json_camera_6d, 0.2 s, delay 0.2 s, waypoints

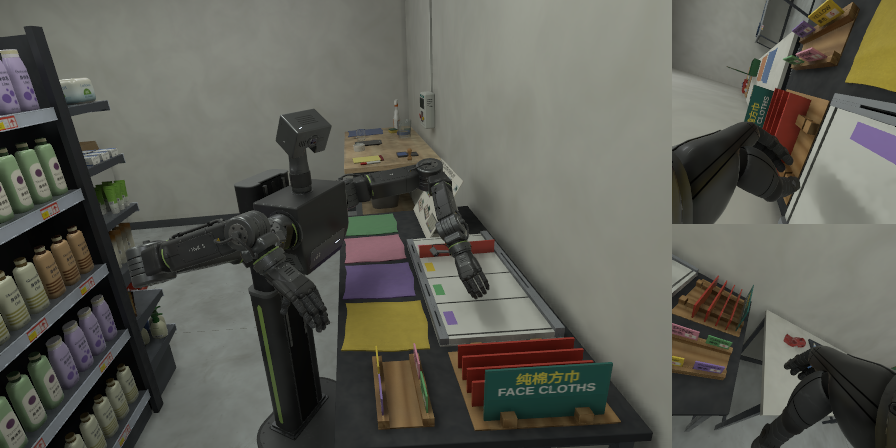R -63 181 831, 10 93 37, 85 12 -51, 81, tips 13 -10 103, 18 89 104, 3 90 105, -11 90 102, -24 88 86. L 402 196 1206, 52 83 20, 21 -35 91, 15, tips 13 -25 105, 18 -53 106, 3 -53 105, -11 -53 102, -24 -55 92. Base. Camera 782, -10 -93 -37
{"right": {"position": [-0.063, 0.181, 0.831], "rotation": [0.519, -0.361, 0.775, 0.849, 0.116, -0.515], "gripper": 0.081, "thumb": [0.013, -0.010, 0.103], "index": [0.018, 0.089, 0.104], "middle": [0.003, 0.090, 0.105], "ring": [-0.011, 0.090, 0.102], "little": [-0.024, 0.088, 0.086]}, "left": {"position": [0.402, 0.196, 1.206], "rotation": [-0.832, 0.430, 0.351, 0.207, -0.347, 0.915], "gripper": 0.015, "thumb": [0.013, -0.025, 0.105], "index": [0.018, -0.053, 0.106], "middle": [0.003, -0.053, 0.105], "ring": [-0.011, -0.053, 0.102], "little": [-0.024, -0.055, 0.092]}, "base": [0.000, 0.000, 0.000]}

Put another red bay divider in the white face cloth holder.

{"right": {"position": [-0.063, 0.182, 0.831], "rotation": [0.519, -0.361, 0.775, 0.849, 0.114, -0.515], "gripper": 0.081, "thumb": [0.013, -0.010, 0.103], "index": [0.018, 0.089, 0.104], "middle": [0.003, 0.090, 0.105], "ring": [-0.011, 0.090, 0.102], "little": [-0.024, 0.088, 0.086]}, "left": {"position": [0.398, 0.233, 1.120], "rotation": [-0.827, 0.438, 0.352, 0.204, -0.349, 0.914], "gripper": 0.015, "thumb": [0.013, -0.026, 0.105], "index": [0.018, -0.053, 0.106], "middle": [0.003, -0.053, 0.105], "ring": [-0.011, -0.053, 0.102], "little": [-0.024, -0.055, 0.092]}, "base": [0.000, 0.000, 0.000]}
